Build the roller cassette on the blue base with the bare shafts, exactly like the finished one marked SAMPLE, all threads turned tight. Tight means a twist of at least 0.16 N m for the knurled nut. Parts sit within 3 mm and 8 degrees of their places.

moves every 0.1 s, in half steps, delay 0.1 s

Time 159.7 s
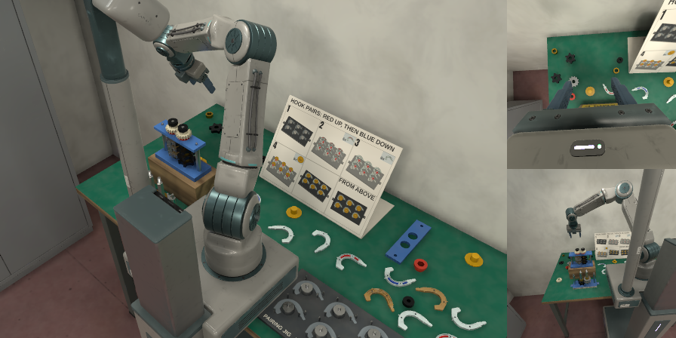C541 R458709591532586538576500435071e496631507

hold
hold
hold
hold
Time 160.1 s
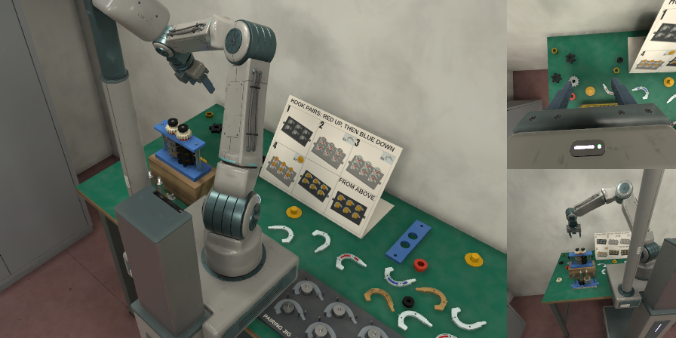C541 R458709591532587538576500435071e496631507

R492518511500494500500
R482538526500488500500
R470568546500478500500
R461584562500472500500
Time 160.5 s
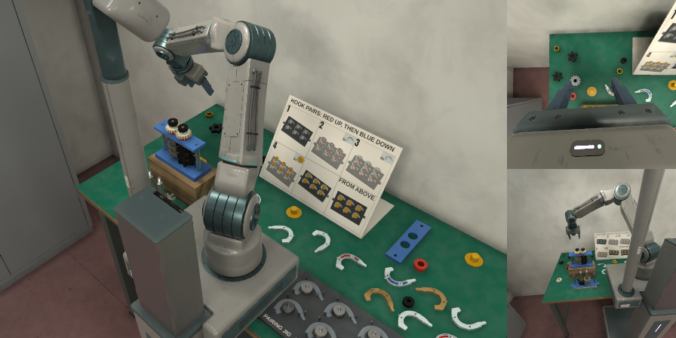C541 R456714594530587540580500440071e496633510

R456598570500468500500
R453602572500466500500
R452602570501464502500e491582571
R452602570501464502500e491588567
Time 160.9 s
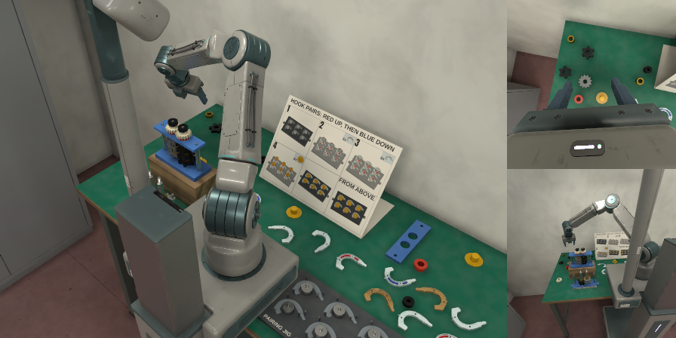C541 R446736610520587545592499461071e493650527

R453602572501464502500e486592562
R453604572503464501500e479594557
R453602572503464501500e476598552
R453600569503466501500e473602547
